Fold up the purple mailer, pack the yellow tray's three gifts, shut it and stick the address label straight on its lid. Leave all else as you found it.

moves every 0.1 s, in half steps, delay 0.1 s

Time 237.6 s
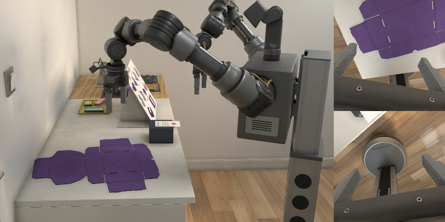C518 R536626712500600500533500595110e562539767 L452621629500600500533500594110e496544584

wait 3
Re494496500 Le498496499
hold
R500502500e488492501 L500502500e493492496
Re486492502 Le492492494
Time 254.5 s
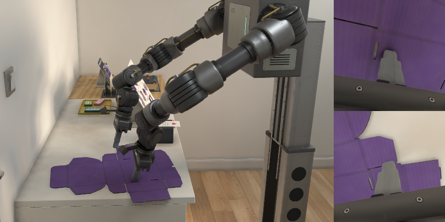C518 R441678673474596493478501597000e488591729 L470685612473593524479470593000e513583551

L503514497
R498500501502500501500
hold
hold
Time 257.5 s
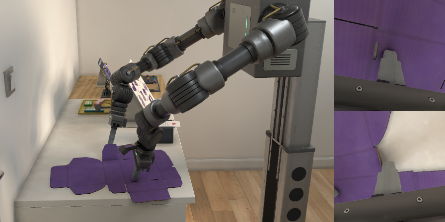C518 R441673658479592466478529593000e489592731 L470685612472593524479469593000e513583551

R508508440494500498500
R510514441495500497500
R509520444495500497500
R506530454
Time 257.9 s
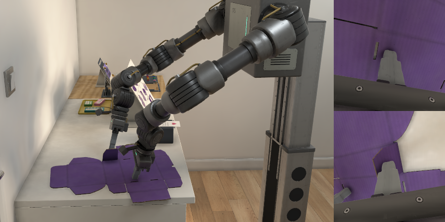C518 R444676647481591463479533592000e489594723 L470685612472593524479469593000e513583551

R504538464496500499500
R502542476492500498500
R500538485490500497500
R498530491
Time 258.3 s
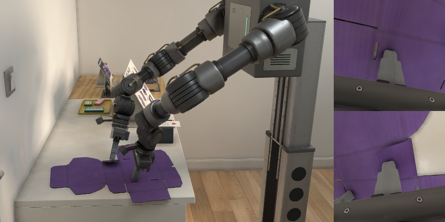C518 R445682642481589459479537590000e492598718 L470685612472593525479469593000e513583551

R497520495
R498498501504500501500
R500478508508498500500 L503526497
R514462518516496494500e479472517 L501496490497500497500
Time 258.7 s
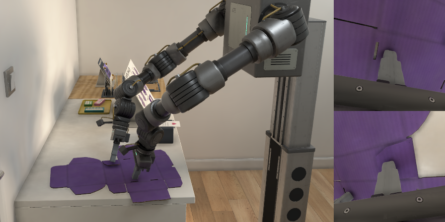C518 R445680643481590462478534591000e492598718 L470685612473593524479469593000e513583551

R532456527520496489500 L496464476492500498500
R562474523 L482456445484500500500e484452481
R580498511503498497500 L474470419477498500500e485454488
R563530504 L472488405473498501500e487464494
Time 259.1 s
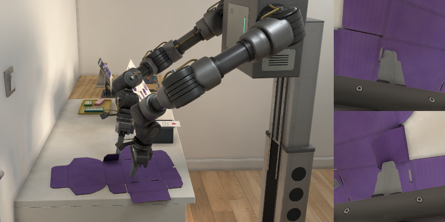C518 R458677647486594468478529593000e491596724 L466678600473596513478481596000e511576547

R526550503498500499500 L468494404473498501500
R502556501 L464500401473498499500
R498548499 L467500406475498500500
R501532498 L483500441484500500500
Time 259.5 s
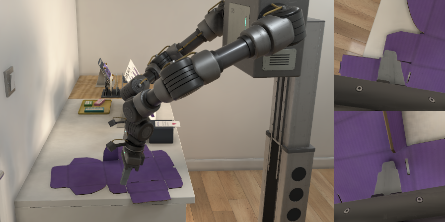C518 R459685647486593467478530593000e494600724 L460677581473596495477498597000e509572546

R502528501 L494500478
R502530501
hold
hold
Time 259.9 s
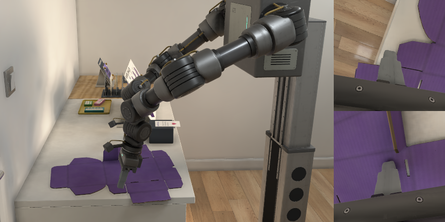C518 R459685647486593466478530593000e495601723 L460677580473596494477500597000e509572547

hold
hold
hold
L494504500
L492506500
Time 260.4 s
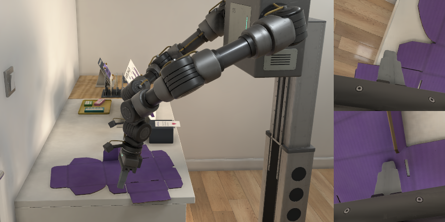C518 R459685647486593466478530593000e495601723 L460677580473596494477500597000e509572547

hold
L494506498
hold
hold
L495526495
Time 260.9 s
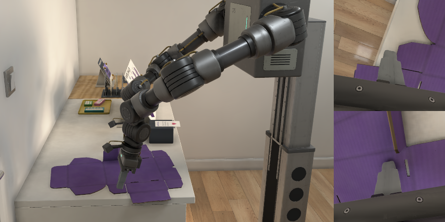C518 R459685647486593466478530593000e495601723 L459678580473596494477500597000e509572547

L494546492e501524519
L495548497
L493530504
L493518517
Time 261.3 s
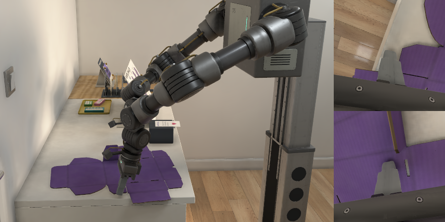C518 R459685647486593467478530593000e495601723 L459685579473596494477500597000e509577551

L490510522
L490510522
L491508518
L492496514510500501500
